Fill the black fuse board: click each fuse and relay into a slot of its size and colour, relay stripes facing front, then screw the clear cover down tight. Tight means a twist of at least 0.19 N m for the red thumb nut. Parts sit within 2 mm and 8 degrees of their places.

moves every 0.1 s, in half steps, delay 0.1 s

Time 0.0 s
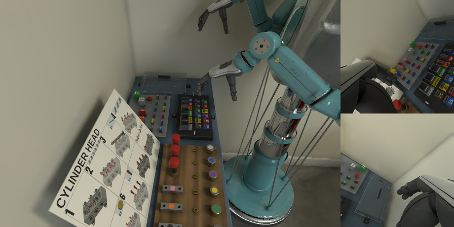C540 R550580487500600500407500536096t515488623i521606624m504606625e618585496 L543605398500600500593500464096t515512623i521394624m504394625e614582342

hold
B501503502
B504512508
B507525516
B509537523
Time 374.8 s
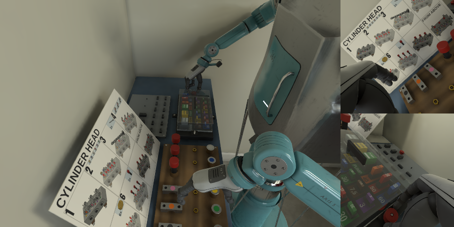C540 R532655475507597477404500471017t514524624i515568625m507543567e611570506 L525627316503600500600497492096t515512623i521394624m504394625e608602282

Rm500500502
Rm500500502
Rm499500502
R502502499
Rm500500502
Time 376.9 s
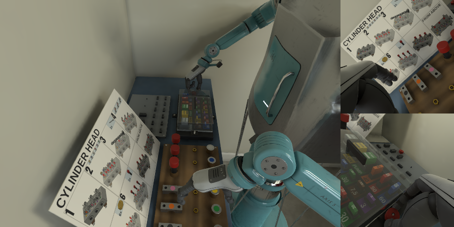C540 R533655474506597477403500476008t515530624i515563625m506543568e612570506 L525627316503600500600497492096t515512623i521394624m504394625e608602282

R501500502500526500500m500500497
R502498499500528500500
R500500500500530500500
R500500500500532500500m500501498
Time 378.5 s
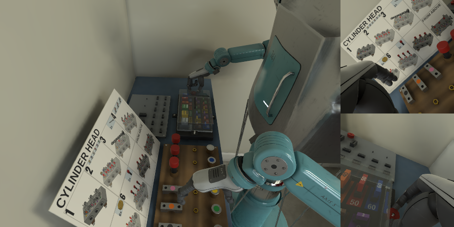C540 R533655475490597477409500541009t514530624i515562625m506545562e631594480 L525627316503600500600497492096t515512623i521394624m504394625e608602282

R500498500500484500500t502511497i502489497
R498500501500468500500t499500500i500499500
R497500499500452500500t499499500i499501500
R498500497500442500500t499498500i500501500
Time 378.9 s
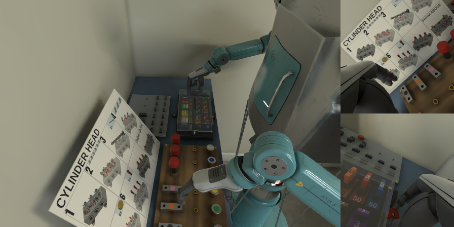C540 R533655474495597476402500520012t515528625i515564626m506545562e627586491 L525627316503600500600497492096t515512623i521394624m504394625e608602282

R499500498498442501500t499498500i500502500
R498500501498444501500t499497499i500502499
R498500504500448500500t500497499i500504499m500500502
R498500508502452499500t500498500m500498507
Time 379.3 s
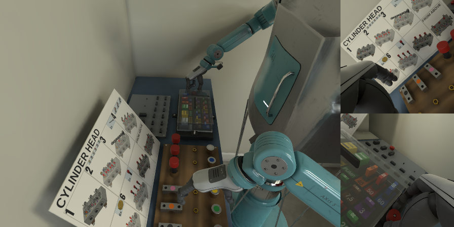C540 R533655474505597477402500479016t514525624i515567625m506545563e610568508 L525627316503600500600497492096t515512623i521394624m504394625e608602282

R498498501500456500500t501500500i500502500m500499508
R499498496497474499500
Rm500500502
R501498497500498500500m500500502
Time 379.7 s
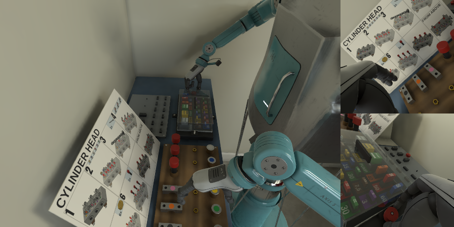C540 R532655475510597478408500461017t515525624i515569625m507544570e607569508 L525627316503600500600497492096t515512623i521394624m504394625e608602282

Rm500500502
Rt500503500i500497500m500500504
Rt500504500i500496500
Rt500504500i500496500
R501502497t500504500i501496500
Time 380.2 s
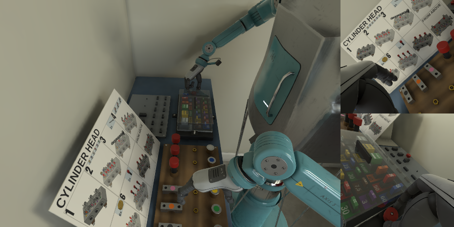C540 R532655475510597478408500460012t515527624i515566625m507543574e607568508 L525627316503600500600497492096t515512623i521394624m504394625e608602282

Rt500499500i500496500
Rt500501500i500499500
Rt501511497i502490497m500500498
R502500499t502519494i503484494m500500497
Rt502521493i503481493m500500497
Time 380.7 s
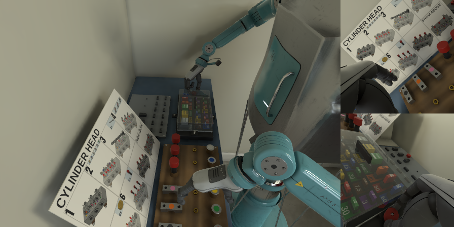C540 R532655475510597478408500460009t515529624i516563625m507544572e607569508 L525627316503600500600497492096t515512623i521394624m504394625e608602282

Rt502522492i503479492m500500497
R501500497500502500500t503522493m500500497
R501500497500512500500m500500497
R502500499500522500500t504523492i504478492m500500497
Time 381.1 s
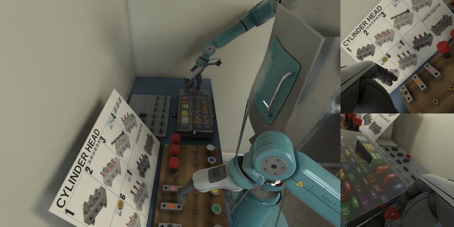C540 R533655475509597478407500463008t514530624i515563625m507544569e607568508 L525627316503600500600497492096t515512623i521394624m504394625e608602282

R502500499500528500500m500500497
R502500499500532500500m500500497
R502500496500534500500m500500497
R502500496498536501500
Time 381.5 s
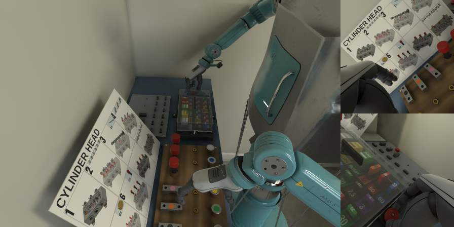C540 R533655474504597476401500485008t511530624i516563625m507544565e610566509 L525627316503600500600497492096t515512623i521394624m504394625e608602282

R501500497498538501500t508523492i503478491m500501498
R502500499500538500500
R500500500500538500500
R500500500500538500500t511523492m500500499
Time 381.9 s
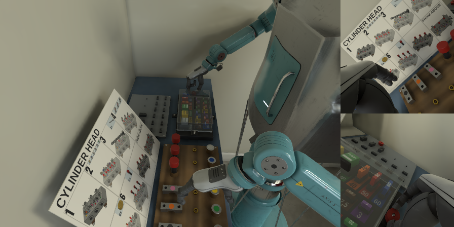C540 R533655474498597476400500508008t510530623i515563625m507545563e619574503 L525627316503600500600497492096t515512623i521394624m504394625e608602282

R502500499500536500500
R503500501500534500500
R503500501500532500500
R503500501503526501500
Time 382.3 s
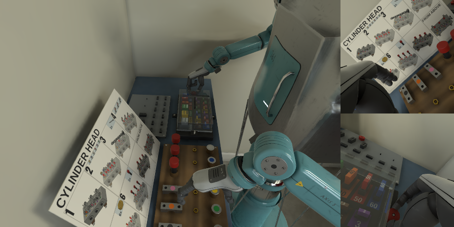C540 R533655474492597476405500532008t510530623i516563625m507545563e628585491 L525627316503600500600497492096t515512623i521394624m504394625e608602281

R500500500503516501500t513523492
R500500500
R501500502500502500500
hold
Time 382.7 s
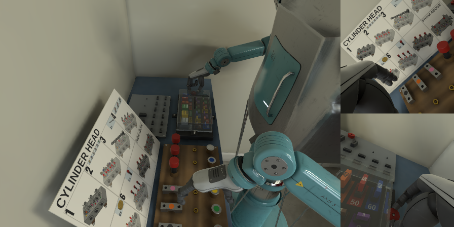C540 R533655474490597478409500541008t511530623i516563625m507545563e630590485 L525627316503600500600497492096t515512623i521394624m504394625e608602282

R500500500
Rt513524491i503479491
hold
hold
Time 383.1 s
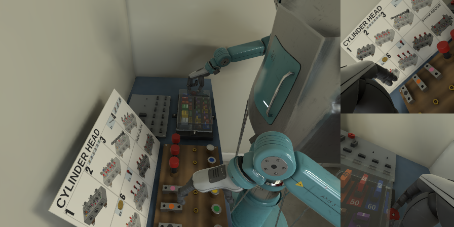C540 R533655474490597478409500540008t511530623i515563625m507545563e630590485 L525627316503600500600497492096t515512623i521394624m504394625e608602282

hold
R500500500500486500500t509516496i502486496
R497500499500468500500t502504499i500496499
R496500498500452500500t500499500i500501500
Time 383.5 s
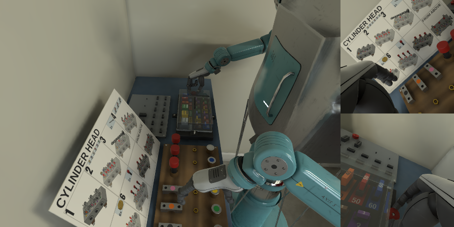C540 R533655474493597477404500529009t513530624i515564625m507545563e628586491 L525627316503600500600497492096t515512623i521394624m504394625e608602282

R495500496498444501500t499499500i500501500
R496500498497446499500t499498500i500502500
R498500501499454498500t500498500i500502500
R499498506500462500500i500502500
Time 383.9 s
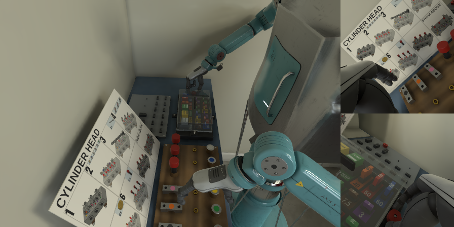C540 R533655473501597475400500495013t512527624i515566625m507545563e616572505 L525627316503600500600497492096t515512623i521394624m504394625e608602282

R500498507501478502500i500501500
hold
R501500497499498498500t500500499
R499500498t501499500m500499504
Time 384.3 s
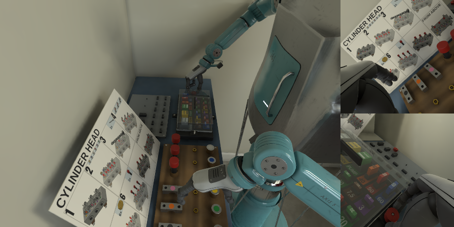C540 R533655475504597476402500481015t512526624i515567625m507545563e607563510 L525627316503600500600497492096t515512623i521394624m504394625e608602282

Rt502499500i500501500m500498507
Rt502499501m500500506
Rm500500503
Rt502503500i500496500m499500506
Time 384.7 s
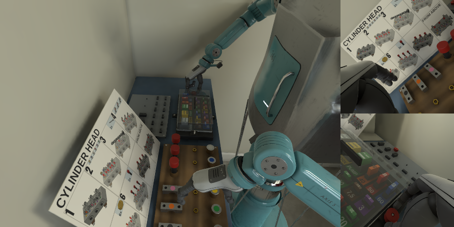C540 R533655475505597476402500481016t513525624i515568625m507544569e606563510 L525627316503600500600497492096t515512623i521394624m504394625e608602282

Rt502505500
hold
Rt500499500i500496500
Rt501506498i501493498m500501500
Rt502516495i503484495m500500497
Rt503525492i504477491
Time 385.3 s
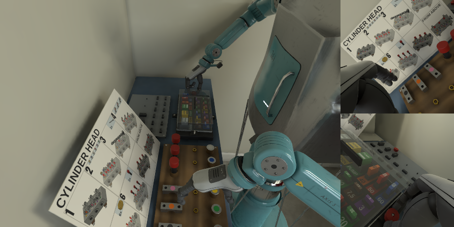C540 R533655475505597476402500481010t515528624i515564625m506543573e606563510 L525627316503600500600497492096t515512623i521394624m504394625e608602282

Rm500500497
Rt502524492i504477491m500500497
Rm500500497
R502500499500502500500m500500497
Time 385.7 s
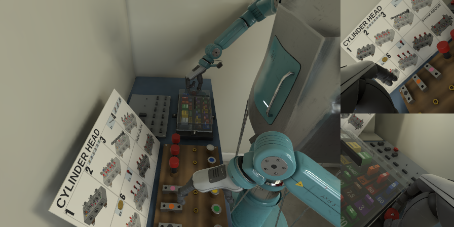C540 R533655475505597476402500481009t516529624i517563625m506543570e607563510 L525627316503600500600497492096t515512623i521394624m504394625e608602282

R502500499500510500500m500500497
R501500497500516500500
R502500499500522500500t502521493i500479492m500500497
R500500500500524500500t503514496i499486495m500500497
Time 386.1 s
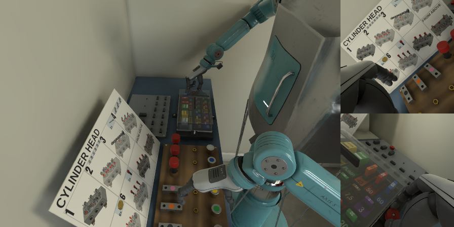C540 R533655474502597475400500492008t513530623i519563625m506543566e611567508 L525627316503600500600497492096t515512623i521394624m504394625e608602281

R499500503500526500500t505509498i498491497
R499500503500526500500t506512497i500488496m500501498
R501500502501526502500t506512497
R502500499501526502500i501489497
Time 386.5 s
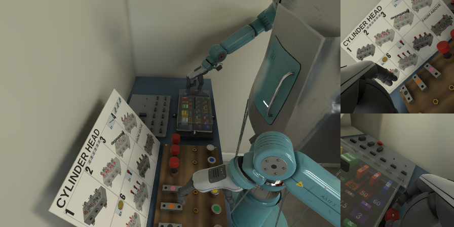C540 R533655474498597475400500508009t513529624i516563625m506544563e618573504 L525627316503600500600497492096t515512623i521394624m504394625e608602281

R502500499500528500500t506515496i501486496m500501499
R502500499500526500500t507518495i502484494
R503500501502526499500t507520494i503482493
R501500502502524499500t508522493i503479492
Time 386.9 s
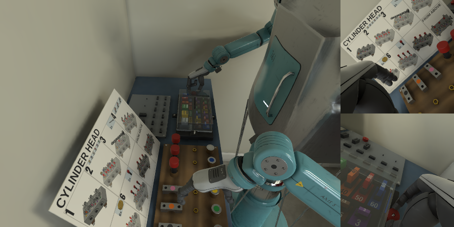C540 R533655474493597477405500530009t512530623i516563625m506545562e627584493 L525627316503600500600497492096t515512623i521394624m504394625e608602282

R500500500500516500500t509523492i503478491
R500500500500508500500
R501500502500506500500
R501500502500508500500
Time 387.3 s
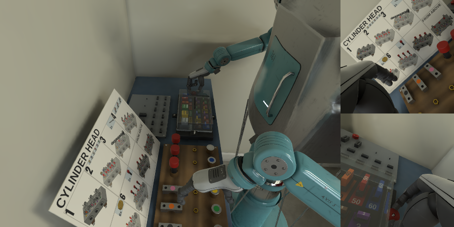C540 R533655474491597477407500537008t511530623i516562625m506545562e629588489 L525627316503600500600497492096t515512623i521394624m504394625e608602282

R503500501500508500500
R502500499500506500500
Rt512523492
hold
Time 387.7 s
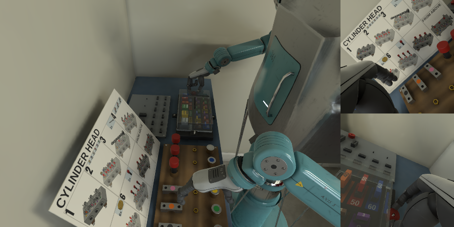C540 R533655474490597478409500540008t511530623i516563625m506545562e630589487 L525627316503600500600497492096t515512623i521394624m504394625e608602282

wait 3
Rt514523492
hold
hold
R500500500500480500500t508514496i501487496
R498498501500462500500t501502499i500498499
R498488501500472500500t499499500i500501500
R500472500t498499500i500501500
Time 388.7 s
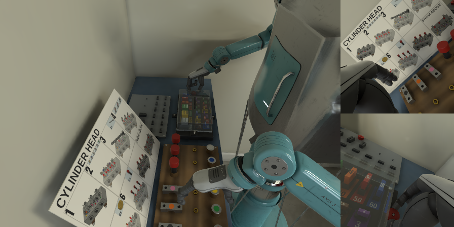C540 R533654475494597477403500524010t512529624i516564625m506545562e625581496 L525627316503600500600497492096t515512623i521394624m504394625e608602282

R500448500t499498500i501501500
R499432498500500500500t501495500i500505500m500499503
R485422493502498499500t502494500i499506500m500499506
R468422481504496499500t503495501m500500507
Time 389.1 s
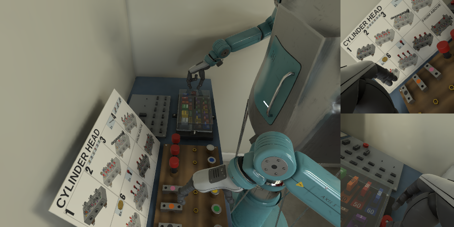C540 R532643474494597477403500523014t512526624i516567625m506544564e626575500 L525627316503600500600497492096t515512623i521394624m504394625e608602282

R442448465510492500500i499503500m500500506
R418480452513488501500m500500506
R407498445514486500500t501500500m500499504
R406500444514484500500t501500500m500500503
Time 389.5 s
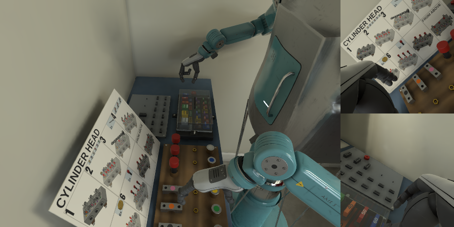C540 R519634466496599484401499516020t514522624i515571625m506544572e609583499 L525627316503600500600497492096t515512623i521394624m504394625e608602282

R406498444514484500500
R405496444514486500500m500500501
R404496442514486503500
R405498444514486503500
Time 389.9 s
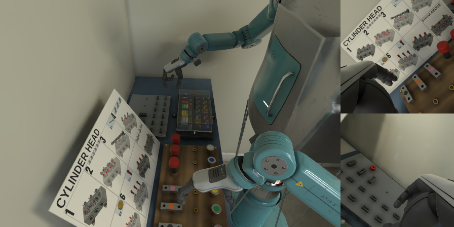C540 R499634455498600494400499505020t515522624i515571625m506544574e586593488 L525627316503600500600497492096t515512623i521394624m504394625e608602282

R407498442514486500500
R407498442514484500500
R407498442516484501500
R408500444514486503500
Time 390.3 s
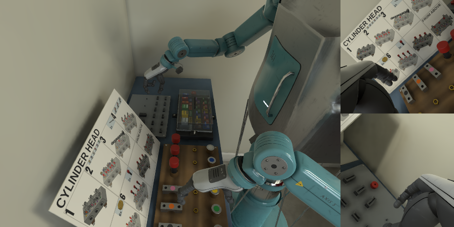C540 R479634443499600505400499493020t515522624i515571625m506543574e565594474 L525627316503600500600497492096t515512623i521394624m504394625e608602282

R408500444514486503500
R413508448516486501500
R434538460510490500500
R460570477506494501500
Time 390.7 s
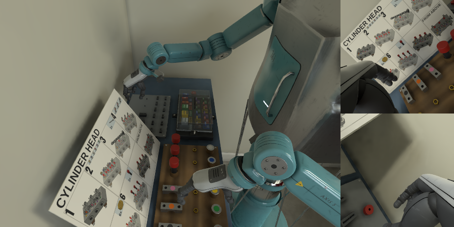C540 R460635432497599516401500483020t515522624i515571625m506543574e549589459 L525627316503600500600497492096t515512623i521394624m504394625e608602282

R483580490
R496572498
R501554502
R501532502
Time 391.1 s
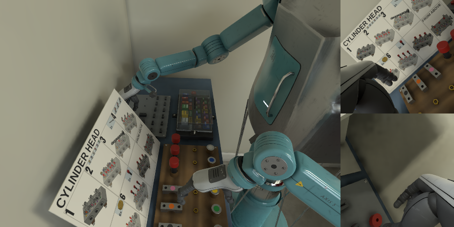C540 R456650430497598518402501481020t515522624i515571625m506543574e548589452 L525627316503600500600497492096t515512623i521394624m504394625e608602282

R500514500
R501506502
hold
hold
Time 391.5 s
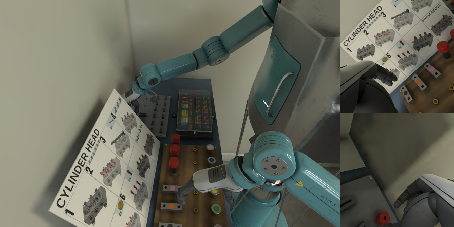C540 R456653430497598517402500481020t515522624i515571625m506543574e548590451 L525627316503600500600497492096t515512623i521394624m504394625e608602282

hold
hold
R500506500
R500512500
R502522499
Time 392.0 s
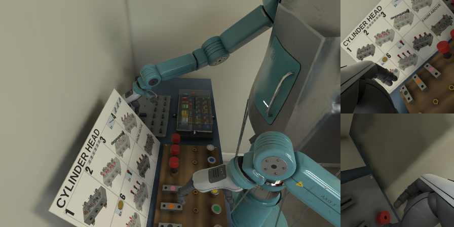C540 R456655430497598517402500481020t515522624i515571625m506543574e548590451 L525627316503600500600497492096t515512623i521394624m504394625e608602282

R501526502
R501522502
R500514500
hold
